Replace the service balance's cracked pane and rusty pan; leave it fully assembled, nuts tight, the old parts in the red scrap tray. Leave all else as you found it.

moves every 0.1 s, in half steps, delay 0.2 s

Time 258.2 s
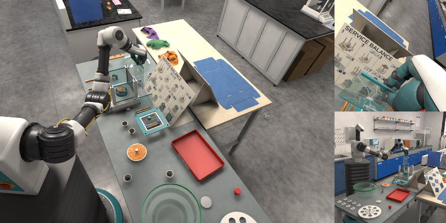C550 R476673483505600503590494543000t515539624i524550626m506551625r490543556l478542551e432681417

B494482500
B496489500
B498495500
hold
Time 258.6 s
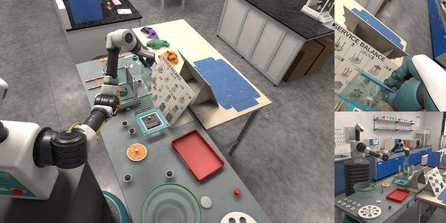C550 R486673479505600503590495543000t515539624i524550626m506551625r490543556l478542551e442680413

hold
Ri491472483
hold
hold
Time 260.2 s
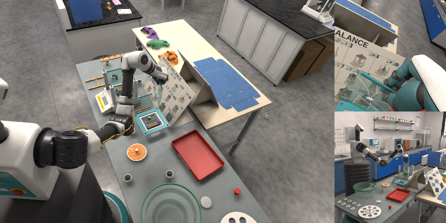C550 R504692465500599513597497524000t515539624i524550626m506551625r490543556l478542551e459697398

R564566421505522513500
R559562417498520517500
R554558415494518522500
R549554416488520525500
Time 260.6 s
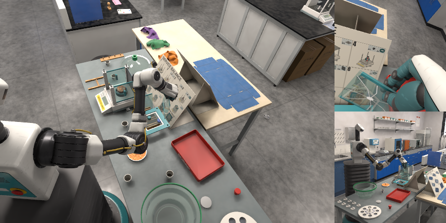C550 R517706451494598518600504508000t515539624i524550626m506551625r490543556l478542551e476705379

R545548416487522526500
R541538420485526527500
R538528429486530524500
R538520440489534522500
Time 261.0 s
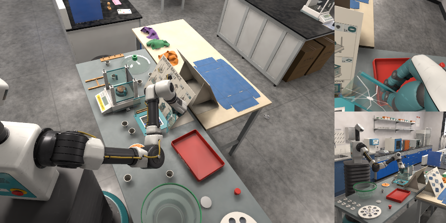C550 R527718434481597512598520493000t515539624i524550626m506551625r490543556l478542551e494699359

R537516447490536519500
R539512455493538516500
R541510459495538512500
R544510464498538508500
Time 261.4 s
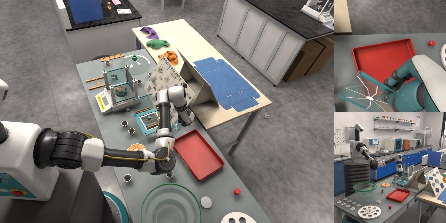C550 R535722423469595511589532469000t515539624i524550626m506551625r490543556l478542551e505688349

R546510468499540507500
R545510470503540505500
R547510474504540503500
R547512474505540502500
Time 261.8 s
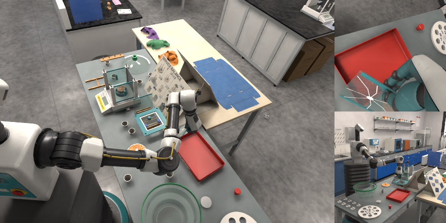C550 R544725417467593518576537446000t515539624i524550626m506551625r490543556l478542551e508683347

R546514477505540502500
R549512477506538499500
R544512480508534498500
R527508487506522499500
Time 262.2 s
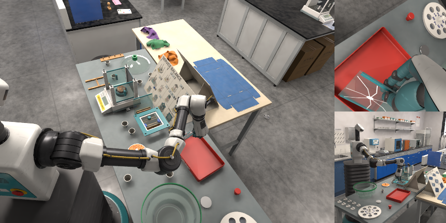C550 R554729413472592529558540429000t515539624i524550626m506551625r490543556l478542551e509680346

R510500492t505545470m498480487
hold
hold
R488520507
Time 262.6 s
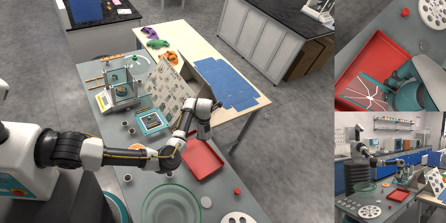C550 R560731411477591536549543424000t515539624i524550626m506551625r490543556l478542551e509680347

R483544514
R477560520499502498500
R480554518501502497500
R483548511
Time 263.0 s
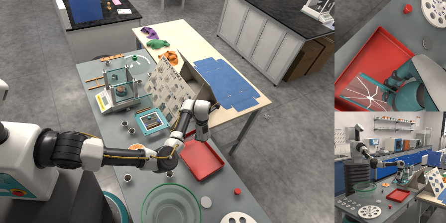C550 R558737413477591535549542424000t514539624i524550626m506551625r490543556l478542551e507684349

R492538502
R503526489504500503500
R511520478506502503500
R515522469509502504500
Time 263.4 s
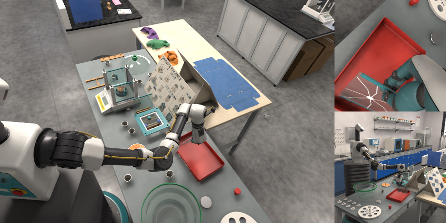C550 R556746415478591536549542423000t514539624i524550626m506551625r490543556l478542551e502691353

R514526467509500504500t503535481i493478488m498484490
R511522474506500503500t501513495i498492497m500494497
R505516484504500503500t500499500i500501500m500501500
R501512490t500497500i500503500m500503500
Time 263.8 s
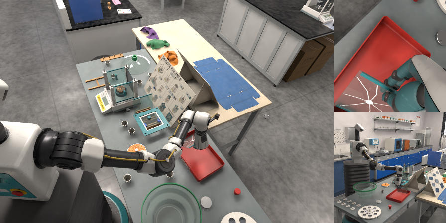C550 R559751410475588541547548426000t515539624i524551626m507552625r490543556l478542551e504689348

R502512492t499495500i500504500m500504500
R501510490502500499500t500483500i499518498m500517499r500498504l500499504
R501510490t500478500i500527498m500525498r500499503l500499503
R501508490t501484500i499527496m499527497r500498507l501498505
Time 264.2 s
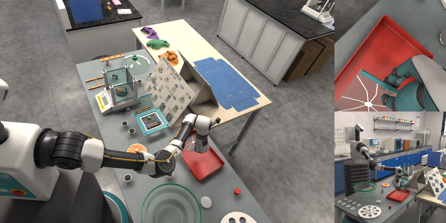C550 R560755408474587542546550426012t514532624i525559626m507560625r490543557l478541551e504689346

R501510493t500493500i497520496m498519497r500499504l500500503
R502510492i499504500m498510499r500500504l500500503
R501510490497500499500i500496502m498503500r500500502l500500503
R501510490i501491503m500495502r500500502l500500502
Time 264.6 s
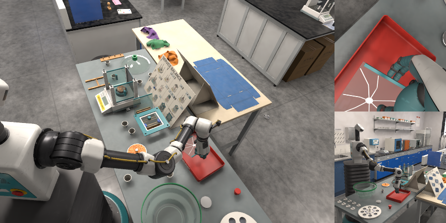C550 R561758407474587543546550427056t515516624i523587622m506587622r490541563l478540556e504690346

R501510490496500497500m501490502
R501512490496500497500m502490502r500500502l501500501
R501512493495500496500m501494501r500499501
R499512494493500495500i500499500r500499501
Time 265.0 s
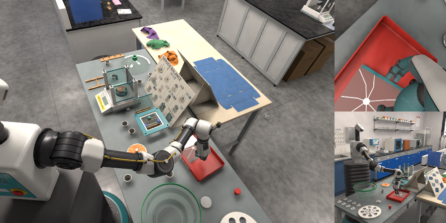C550 R562760405475588541547548426049t515516624i523578625m506582624r490541565l478540558e503691348

R497514495493500495500l500499501
R497512495493500495500
R499510494494500497500
R501510493493500495500
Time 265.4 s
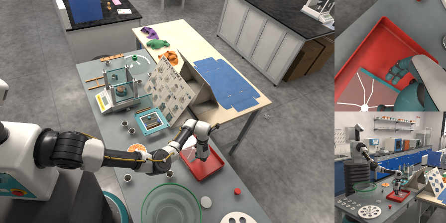C550 R563764404477590537548544424046t515516624i523577625m506578625r490540566l479539560e501694351

R502510492493500495500
R502514487492500493500
R505512484489500492500
R505506481489500492500
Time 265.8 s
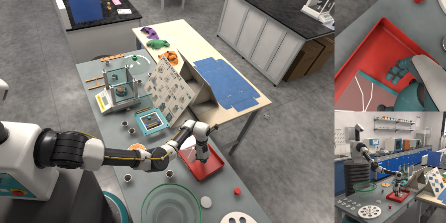C550 R564767403479592533549539422046t515516624i523577625m506578625r490540566l478539560e498696354

R506498483492502493500
R504492486495502496500
hold
hold
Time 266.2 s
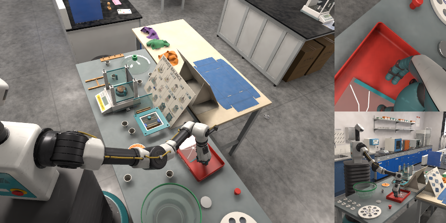C550 R566769399484595527550532420046t515516624i523577625m506578625r490540566l478539560e497697357

R496496497
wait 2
R496474497t500488500i500512500m500512500
R496454497t500486500i500514500m500514500
R496440497
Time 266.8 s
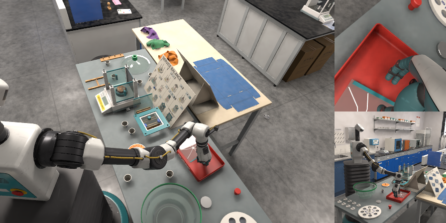C550 R566768399484595527550531419047t515516624i523578625m506578625r490540566l478539560e497697357

R494438501498498501500
R485436515495490498500
R476434531491482496500
R460436556487474493500
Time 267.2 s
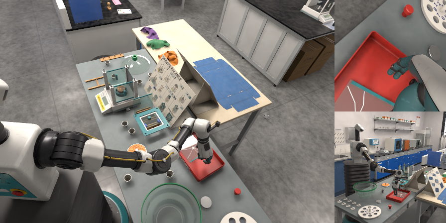C550 R566758399484595526551530420073t515503624i523591625m506591625r490540566l478539560e501694351

R449438576489472492500
R438444587491472491500
R436448590493472492500
R435450589495472491500
